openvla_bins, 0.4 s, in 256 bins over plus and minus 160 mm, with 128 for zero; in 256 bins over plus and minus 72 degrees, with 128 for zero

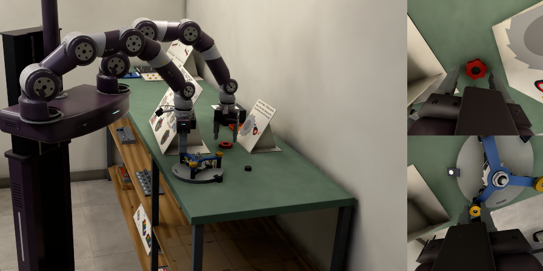R -78 45 1873, -4 94 34, 6 34 -94, 25. L 91 9 2099, -3 94 34, 95 13 -27, 69. Base. Camera 756, 4 -94 -34

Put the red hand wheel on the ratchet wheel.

128 128 128 125 211 158 42 128 128 128 128 128 128 188 128 128 128
